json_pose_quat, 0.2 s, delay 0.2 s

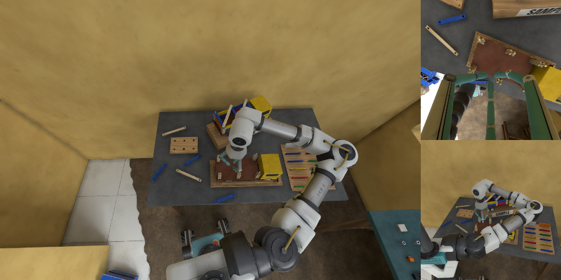R 395 -210 994, 0 0 -100, -39 -92 0, 19, tips 0 -16 199, 14 8 199, -13 7 199. Base. Camera 105 -25 1810, 48 -13 -87, -26 -97 0
{"arm": {"position": [0.395, -0.210, 0.994], "rotation": [0.001, -0.980, 0.198, -0.001], "gripper": 0.019, "thumb": [0.000, -0.016, 0.199], "index": [0.014, 0.008, 0.199], "middle": [-0.013, 0.007, 0.199]}, "base": [0.000, 0.000, 0.000]}

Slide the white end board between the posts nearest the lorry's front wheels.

{"arm": {"position": [0.414, -0.313, 0.991], "rotation": [-0.004, -0.934, 0.357, 0.001], "gripper": 0.023, "thumb": [0.000, -0.017, 0.200], "index": [0.016, 0.009, 0.200], "middle": [-0.015, 0.009, 0.200]}}
